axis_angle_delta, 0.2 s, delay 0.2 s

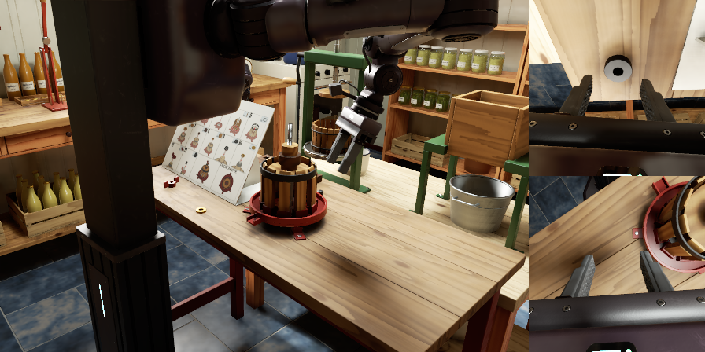R 313 -231 215, -37 23 -90, 53 85 0, 55. L 601 442 45, 6 24 -97, -97 25 0, 58. Base. Camera -487 -757 564, 67 64 -38, 69 -73 1

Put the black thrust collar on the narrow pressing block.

right position: 0.0 0.0 0.0; rotation: 0.95 0.29 0.07 0.1
left position: 0.0 0.3 -0.5; rotation: 0.91 -0.39 -0.11 0.3
base: 0.0 0.0 0.0
